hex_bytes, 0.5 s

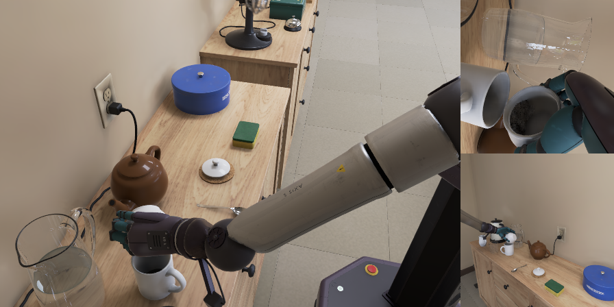R -157 601 492, -25 55 80, -96 -5 -26, 82, tips 16 -1 125, 21 99 126, 4 94 126, -12 93 122, -27 93 108. Camera 750, 0 64 77, 100 0 0

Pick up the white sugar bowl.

82680F7B37255FF7844BF800800800800800800800800800800800800800800800
